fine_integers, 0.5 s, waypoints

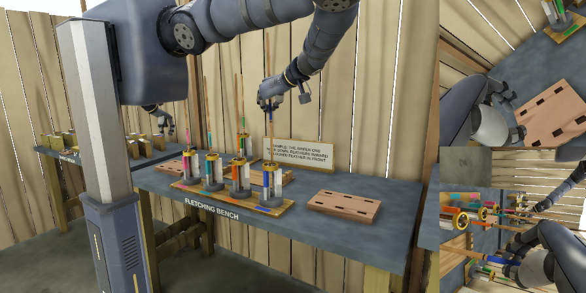R 371 -229 1113, 63 44 -64, -56 83 2, 3, tips 15 37 125, 24 56 125, 6 54 125, -10 42 58, -22 41 53. L 393 404 966, 1 1 -100, -100 -6 -1, 28, tips 15 -25 125, 24 -68 126, 6 -69 126, -10 -40 66, -22 -39 60. Base. Camera -421 -744 1221, 70 67 -24, 68 -73 -6
37089,-22898,111297,-6570,21964,3361,282,1468,3700,12477,2434,5567,12548,593,5398,12522,-977,4165,5842,-2173,4111,5290,39279,40417,96566,-22785,21464,-38,2827,1531,-2501,12470,2353,-6792,12574,648,-6865,12553,-994,-4019,6582,-2158,-3907,5954,0,0,0

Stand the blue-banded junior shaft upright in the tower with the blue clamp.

35383,-23121,110897,-6563,21960,3345,0,1560,4435,12268,2256,4987,12347,580,5256,12468,-985,4162,5839,-2113,4106,5212,39195,40389,96539,-22774,21561,-98,2805,1548,-2502,12475,2354,-6797,12542,648,-6877,12485,-951,-4026,6575,-2127,-3909,5971,1,0,-1
